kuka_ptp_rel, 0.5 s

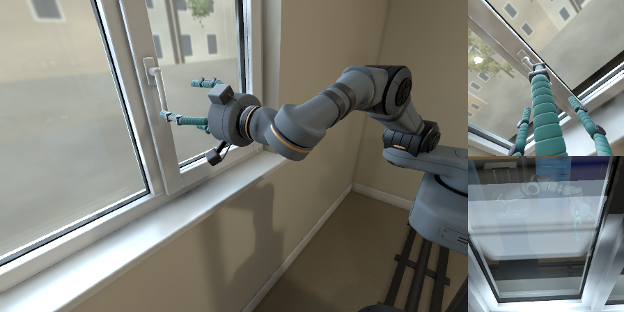R joints -6 -71 48 58 -121 92 80, 622 474 1335, 100 0 0, 0 -100 -1, 109. Torso joints 823. Base. Camera 161 769 1459, 65 -62 -44, -72 -70 -6

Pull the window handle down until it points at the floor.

PTP_REL {A1 0.38, A2 -3.44, A3 -1.46, A4 2.65, A5 -0.81, A6 3.77, A7 -0.49}
GRIP(128.0)
